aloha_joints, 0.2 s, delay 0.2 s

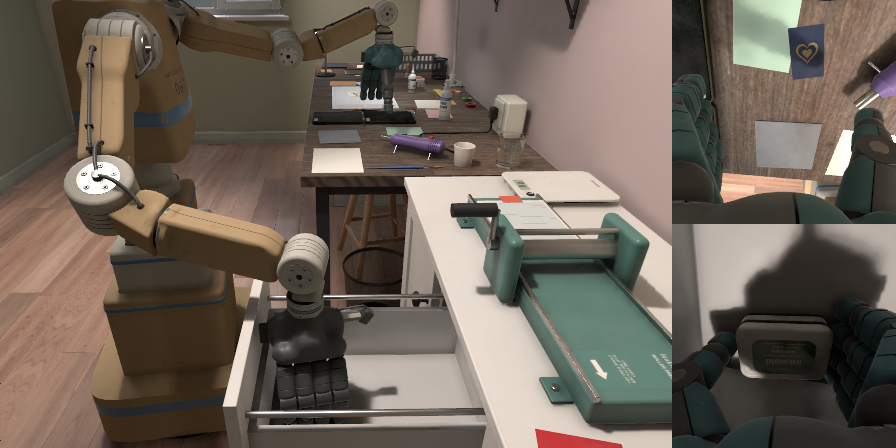R joints 0 60 72 -117 78 -109, 358 -657 602, 0 2 -100, 5 -100 -2, 106, tips 0 -67 180, 43 65 183, 14 65 183, -14 65 183, -43 65 183. L joints 71 23 46 21 -113 94, 713 281 884, 0 0 -100, 0 -100 0, 156, tips 0 97 180, 43 -93 183, 14 -93 183, -14 -93 183, -43 -93 183. Torso joints 392. Camera 316 -1269 1260, 13 87 -47, 99 -15 0
[1.236, 0.395, 0.800, 0.366, -1.970, 1.647, 1.00, 0.000, 0.097, 0.180, 0.043, -0.093, 0.183, 0.014, -0.093, 0.183, -0.014, -0.093, 0.183, -0.043, -0.093, 0.183, 0.003, 1.045, 1.259, -2.043, 1.362, -1.898, 0.68, 0.000, -0.067, 0.180, 0.043, 0.065, 0.183, 0.014, 0.065, 0.183, -0.014, 0.065, 0.183, -0.043, 0.065, 0.183, 0.392]

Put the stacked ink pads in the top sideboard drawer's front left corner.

[1.236, 0.395, 0.800, 0.366, -1.970, 1.646, 1.00, 0.000, 0.097, 0.180, 0.043, -0.093, 0.183, 0.014, -0.093, 0.183, -0.014, -0.093, 0.183, -0.043, -0.093, 0.183, 0.060, 1.072, 1.114, -1.876, 1.414, -2.039, 0.68, 0.000, -0.068, 0.180, 0.043, 0.064, 0.184, 0.014, 0.064, 0.183, -0.014, 0.064, 0.183, -0.043, 0.064, 0.183, 0.392]
